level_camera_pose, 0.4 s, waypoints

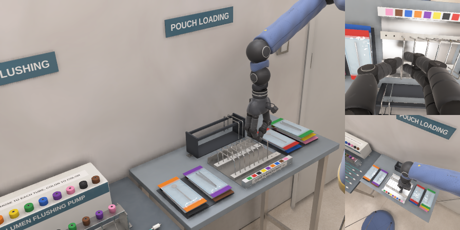R 312 749 1296, 1 100 -1, -82 1 -57, 0, tips 0 -11 176, 15 11 178, -15 10 178. Base. Camera 859, -3 44 90, 100 6 0
R578687574501600499418501443000t500500500i500500500m500500500 B500500500

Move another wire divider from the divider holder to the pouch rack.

R578688574500600499418500443000t500508496i500494498m500494498 B499500500
